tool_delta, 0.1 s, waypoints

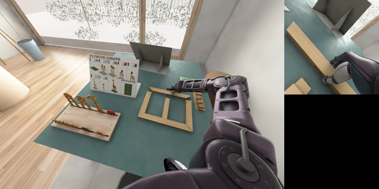R 253 589 537, 0 100 0, 15 0 99, 35, tips 16 18 107, 20 67 108, 2 64 107, -13 61 103, -24 77 91. Base. Head -24 48. Camera 1409, 0 75 67, 100 0 0

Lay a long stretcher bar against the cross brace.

R502487502500500499485t498526494i500491499m501492498r501491498l501500500 B500499500 E501500
